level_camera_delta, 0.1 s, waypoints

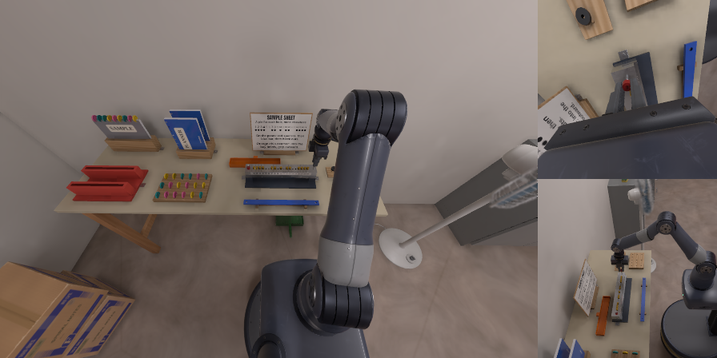R 213 601 567, 0 100 0, -1 0 -100, 14. Base. Head 0 52. Camera 723, 0 79 62, 100 0 0

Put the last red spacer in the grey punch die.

R500500501499500500494 B500501500 E499500
